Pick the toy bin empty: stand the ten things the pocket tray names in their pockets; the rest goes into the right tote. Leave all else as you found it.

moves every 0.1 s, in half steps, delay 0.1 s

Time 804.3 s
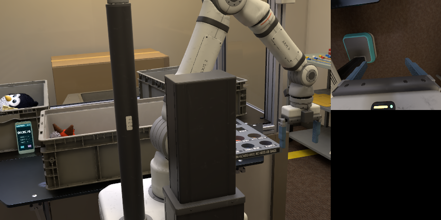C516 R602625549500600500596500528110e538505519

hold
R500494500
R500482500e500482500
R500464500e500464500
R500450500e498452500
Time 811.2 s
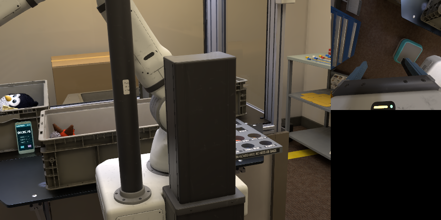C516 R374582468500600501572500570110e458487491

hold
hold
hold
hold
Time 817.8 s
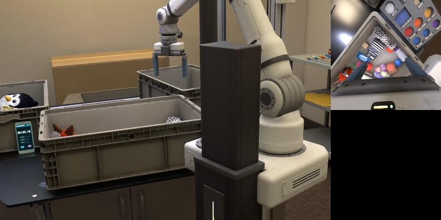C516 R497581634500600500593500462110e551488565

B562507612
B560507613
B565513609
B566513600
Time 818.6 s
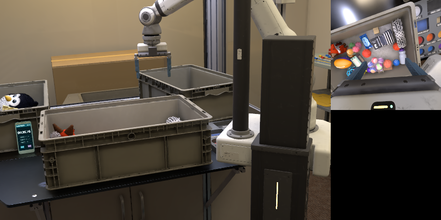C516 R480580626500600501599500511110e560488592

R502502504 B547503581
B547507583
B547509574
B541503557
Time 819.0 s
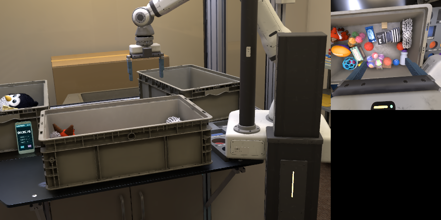C516 R473581620500600500595500532110e559488604

R508494497 B536502555
B533504555
B528504549
R498504504 B522502540
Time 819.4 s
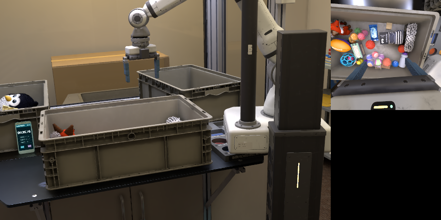C516 R471582620500600500590500544110e558488614

B519503533
B515504524
B509503514
R504498500 B504503507
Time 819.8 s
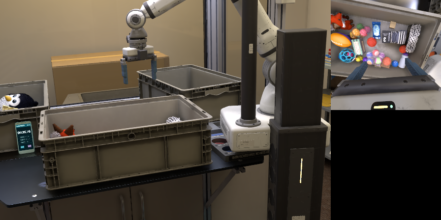C516 R469582616500600500586500551110e557488618

hold
R497502503500502500500
hold
hold
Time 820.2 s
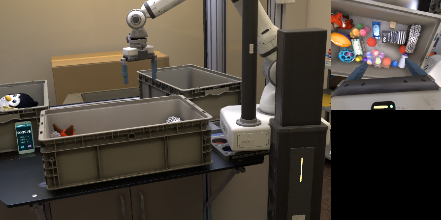C516 R470582616500600500586500551110e557488619

hold
hold
R487520510503502501460 B500500500
R472542521505504502460
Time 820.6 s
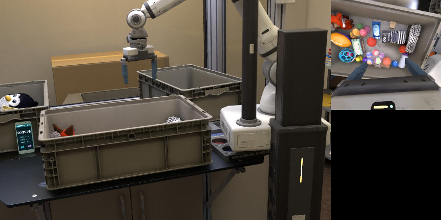C516 R470582616500600500586500551110e557488619

R456564533506504504460
R446574537508506503464
R445578538508506503500
R444580541509506505500
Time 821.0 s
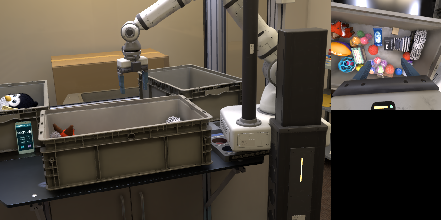C516 R461595622498600505588499547082e547494620

R444580542510506507500
R446580542509506505500
R444578541509506505500
R445576538507506506500
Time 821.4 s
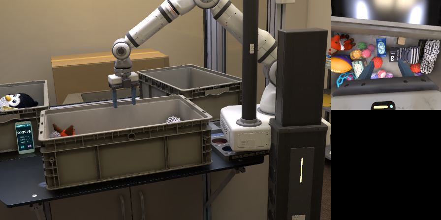C516 R449612631496599511590499544068e534505622

R457562530507506506500
R469544523506504504500
R482522513
R492510506
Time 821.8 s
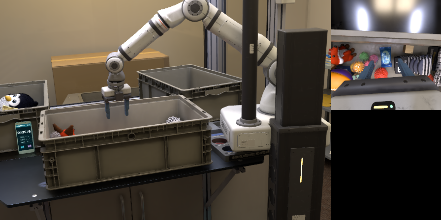C516 R441623636494599516592499540068e525515624

hold
hold
hold
R502524499
R502550499501500502500
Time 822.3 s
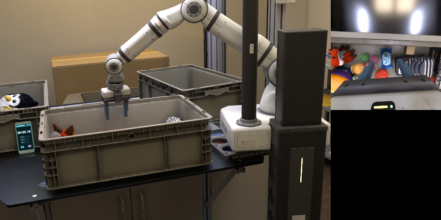C516 R441624637494599516592500540068e524517624

R500576500
R498582501
R501582502
R499574503
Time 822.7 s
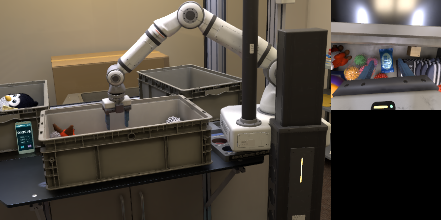C516 R441637637493598516592500540068e519523624

R497564503
R496556506
R496548506
R498540505
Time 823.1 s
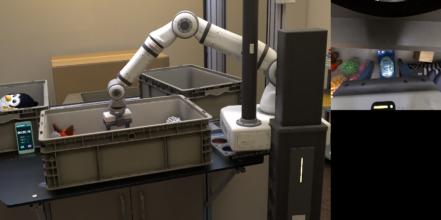C516 R440651638493598516592500540068e514531625

R499524503
R499508503
hold
R500500500500500500497
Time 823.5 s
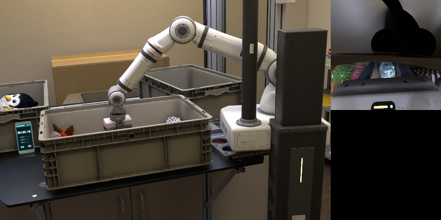C516 R440657638493598516592500540068e513535626

hold
hold
hold
R500500500500500500497
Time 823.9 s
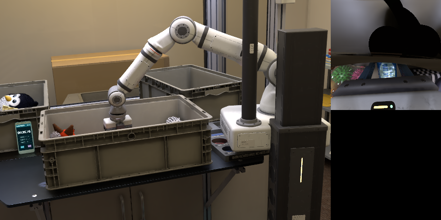C516 R440657638493598516592500540065e513535626

hold
R501500502500500500497
hold
R502498499500500500497
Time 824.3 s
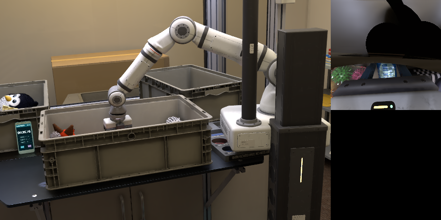C516 R440657639493598516592500540059e513535626

hold
R500500500500500500497
hold
R500500500500500500497
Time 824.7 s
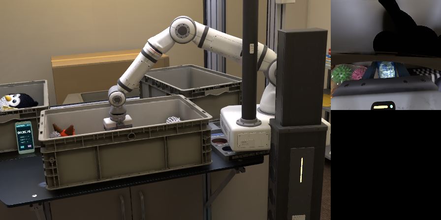C516 R440657638493598516592500540053e513535626

hold
R500500500500500500497
hold
R500500500500500500497
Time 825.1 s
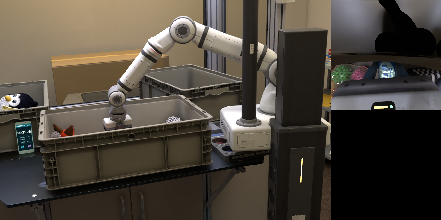C516 R440657638493598516592500540048e513535626

hold
R500500500500500500497
hold
R500500500500500500497
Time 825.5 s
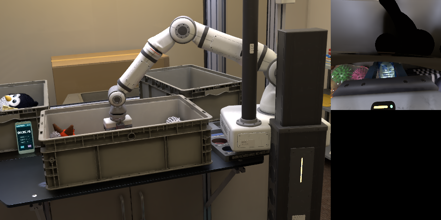C516 R440657638493598516592500540044e513535626

hold
R500500500500500500497
hold
R501500502500500500497
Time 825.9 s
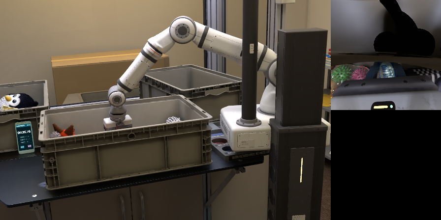C516 R440657638493598516592500540040e513535626

hold
R500500500500500500497
hold
R500500500500500500497
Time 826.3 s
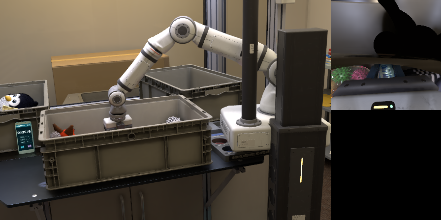C516 R440657638493598516592500540037e513535626

hold
R500500500500500500497
hold
hold
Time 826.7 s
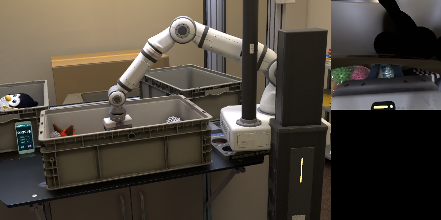C516 R440657638493598516592500540034e513535626

R501478497
R502454495
R501432493501500502497
R500422491
R498408490
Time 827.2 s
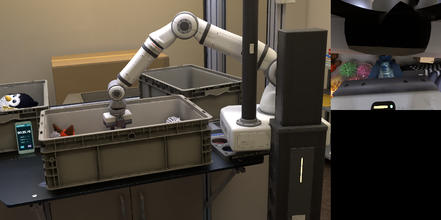C516 R440649638492598516592500540032e515530625

R495398489
R493388490
R492384493
R503384503499504498500
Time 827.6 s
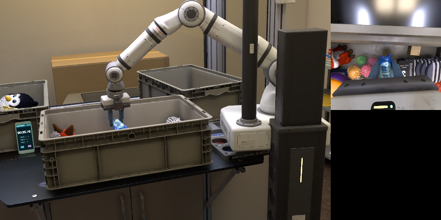C516 R439629635492598516592501540032e522519624

R521392517497512499500
R547416542497520499500
R570446563497526499500
R586476575497530499500
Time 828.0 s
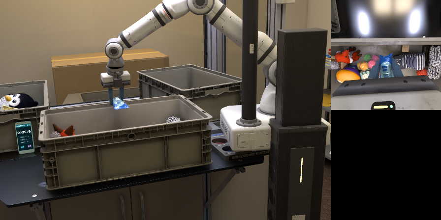C516 R443607639493599516594501534032e531508625

R590492578496532500500
R592500579497532497497
R591500580497532497500
R591500580498532496500
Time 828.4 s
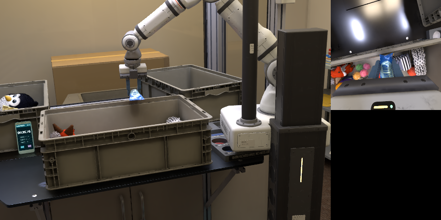C516 R461604655497599514599501512032e542499632

R591500580499532498500
R591500580499532498500
R591500580499532498500
R591500580498532496500
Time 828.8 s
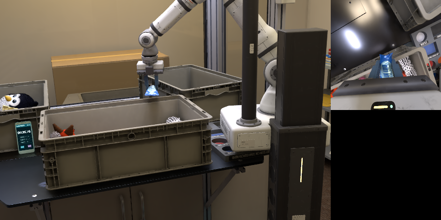C516 R479604671501599513599500490031e552493639

R591500580498532496500
R591498580501532497500
R590498578501532497500
R590498578501532497500
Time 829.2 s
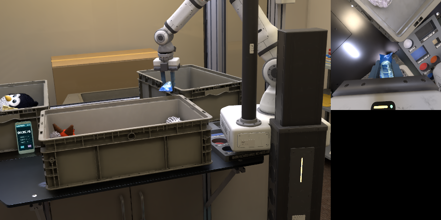C516 R498604688505599511595498467031e560490645

R589500581501532497500
R589500581503532497500
R591500580502532495500
R590500578502532495500
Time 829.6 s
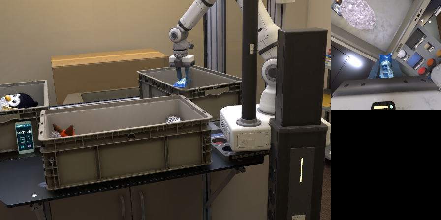C516 R516604704509599510585497447031e567489651

R589500581503532497500
R591498580503532497500
R591498580503532497500
R591500580503532497500
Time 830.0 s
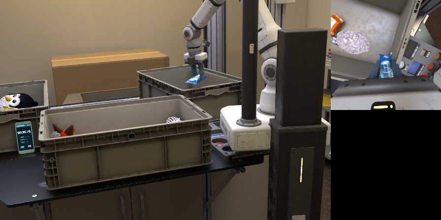C516 R534604721513599508570496429031e573489659

R589502581505530496500
R588504579505528496500
R587510577503526497500
R579530570503520497500
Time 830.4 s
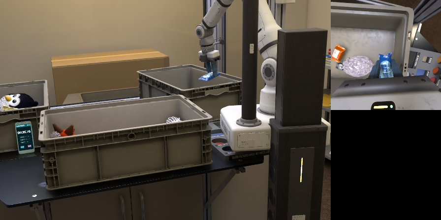C516 R552605737517598507553496415031e579492667

R567554556503514497500
R543580531
R524596514502502499500
R514604502
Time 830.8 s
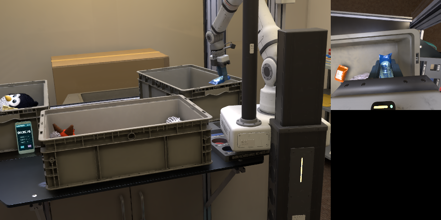C516 R566615749520598506543496410031e581498678

R513606499
R512606497
R511602500
R509590500
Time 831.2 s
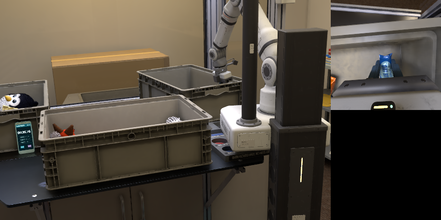C516 R569637749520598506543497410031e579508689

R509572500
R506554499
R506540499
R502524499
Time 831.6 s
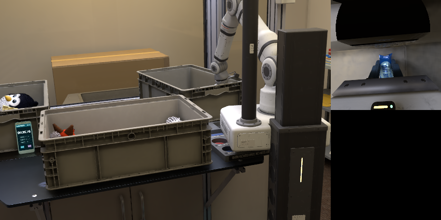C516 R571652749520598506543497410031e577517697

hold
hold
hold
R500500500500500500533
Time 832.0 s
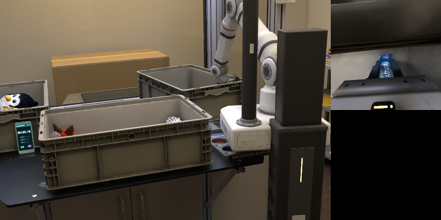C516 R571655749520598506543497410031e577519698

hold
hold
hold
hold
hold
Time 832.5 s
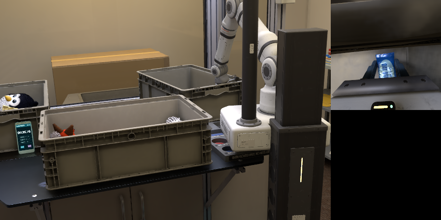C516 R571656749520598506543497410055e577519698

R500496500
R497476499
R495452498
R492430497
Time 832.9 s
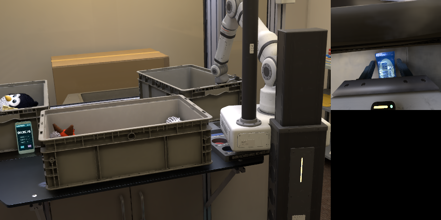C516 R571654749520598506543497410064e577518697

R492422497
R494412496
R497402497
R498390496
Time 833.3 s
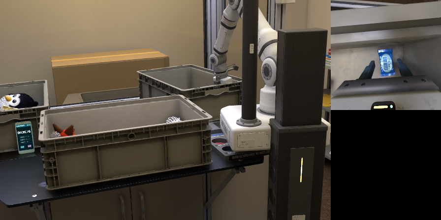C516 R569639749520598506543497410064e579509689

R496384495498498501516
R486388482498494501500
R469398466498490501500
R448428442496484500500
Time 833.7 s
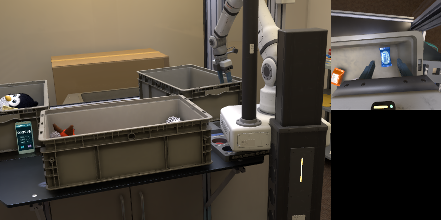C516 R568616747519598506545497411066e583497677

R430458426494478501500
R420484415494474501500
R417494412495474502500
R418498410493474503500
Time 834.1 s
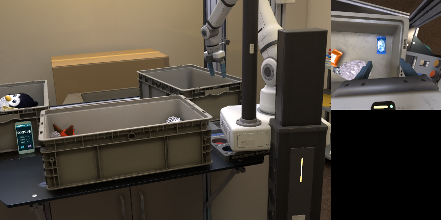C516 R555605733518598506557495418080e580490665

R419502411493474503500
R417502412495474502500
R417502412495472502500
R417500412495472502500
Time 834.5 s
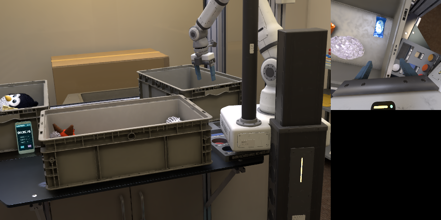C516 R539605715515599505572493431080e575487656

R419500411493474503500
R416500410493474503500
R417500412495472502500
R417500412495472502500
